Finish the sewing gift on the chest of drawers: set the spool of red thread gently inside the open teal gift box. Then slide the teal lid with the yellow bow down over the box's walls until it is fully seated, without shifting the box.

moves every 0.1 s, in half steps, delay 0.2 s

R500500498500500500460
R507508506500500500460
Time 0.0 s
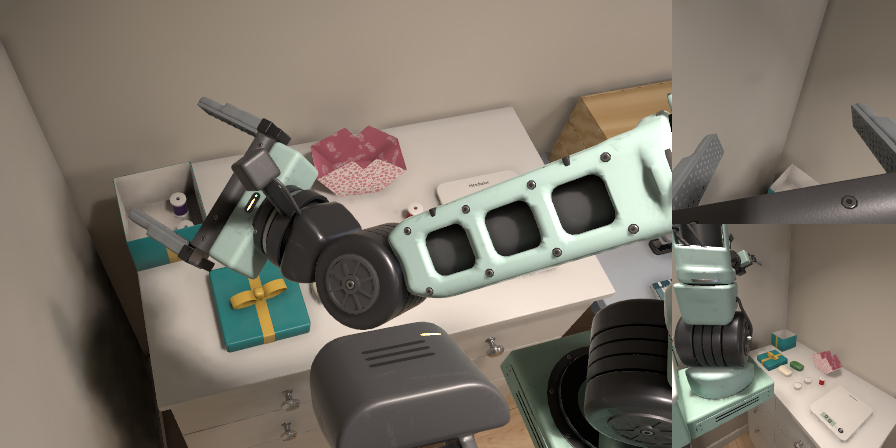C558 R469626343422521559547458577110e582562306

R517520516500500500460
R528538539495502497460
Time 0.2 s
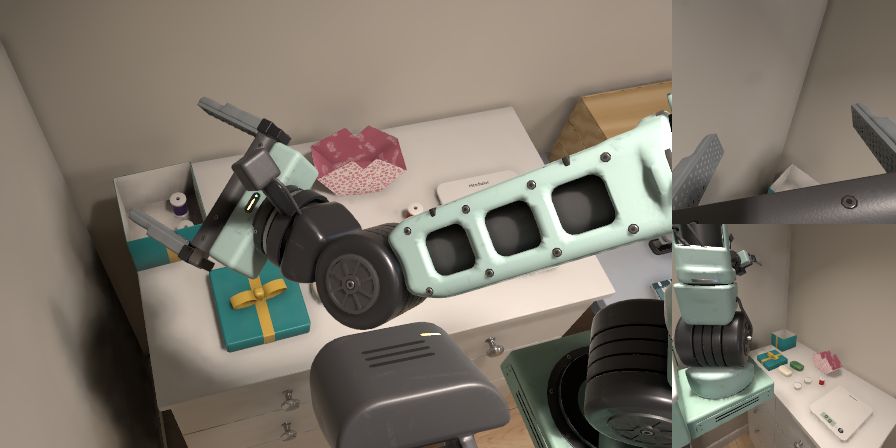C558 R469626343422521559547458577110e582562306

R533556565490502492484
R538570586483504486500
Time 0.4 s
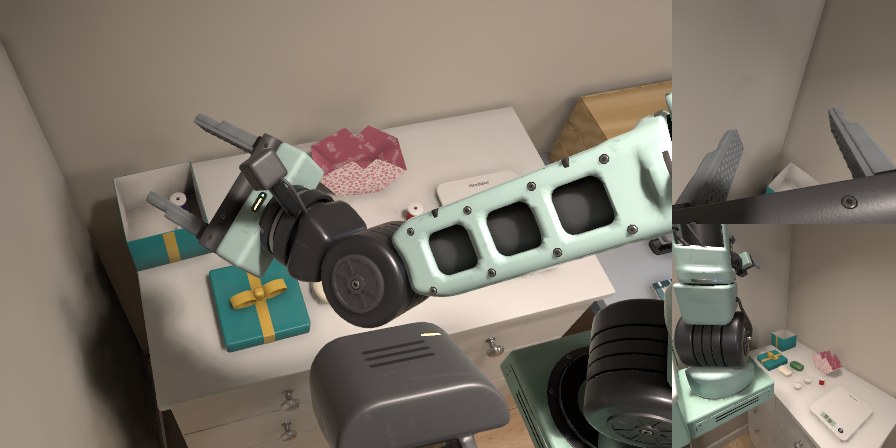C558 R471628345422521559547458577065e582562306

R543576595479504483500
R551578595475504482500
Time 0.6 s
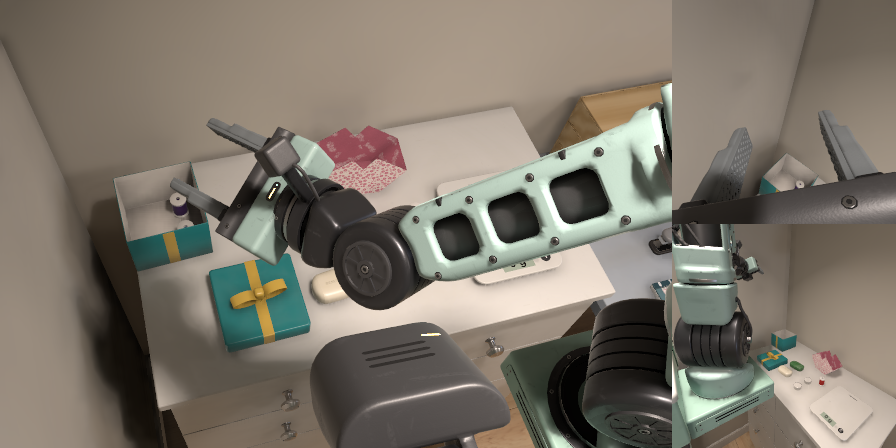C558 R474634352423526559547460579058e582562307

R558578590475504482500
R564578584475506482500
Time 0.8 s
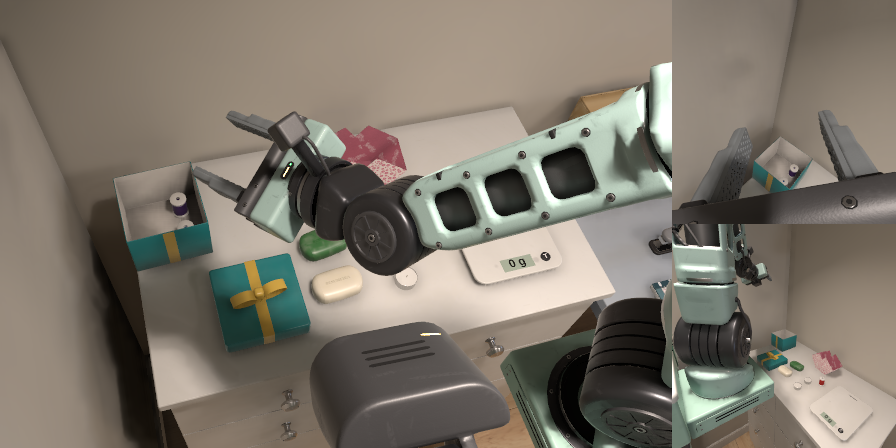C558 R478641361426534558546463581058e581563308

R567580578477506483500
R571582577479506483500
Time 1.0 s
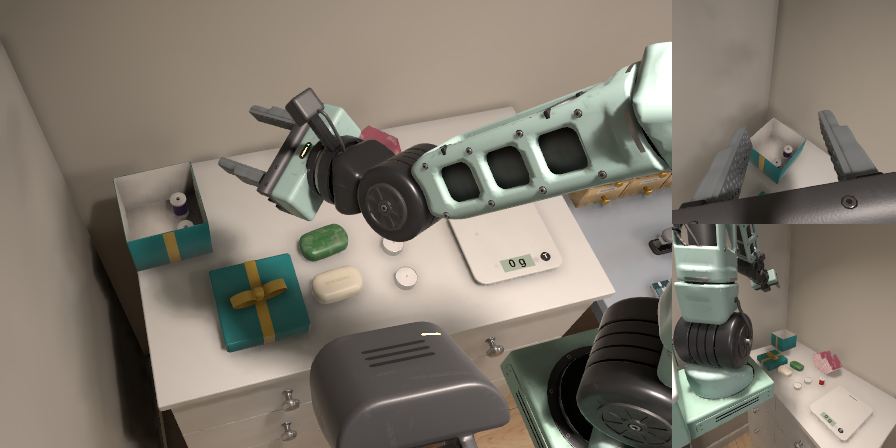C558 R484649370429543555545467583058e580563311

R574582573479504483500
R567570560483502486500
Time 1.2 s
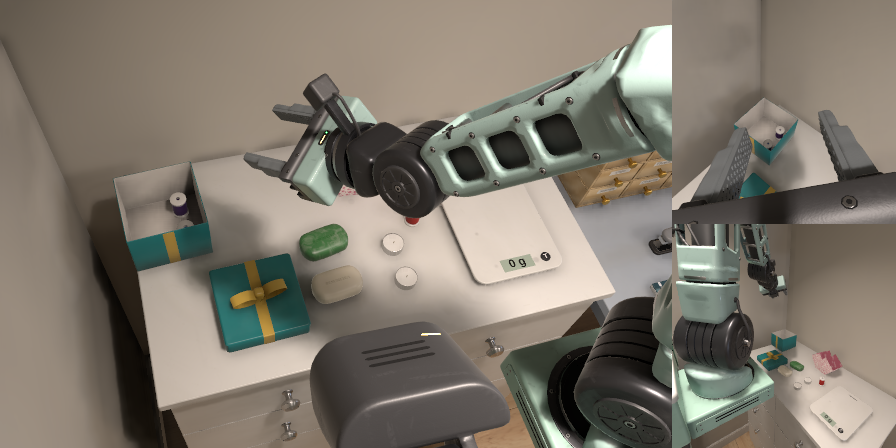C558 R490656377432551553545471585058e578563313

R556556545486502489500
R543544530490502492500
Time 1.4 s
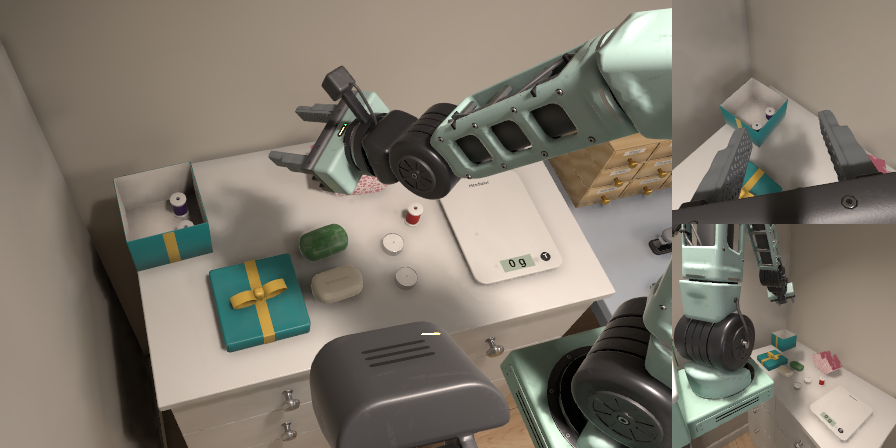C558 R497664384436558551544474586058e575564318

R536536524490502492500
R539540527490502492500
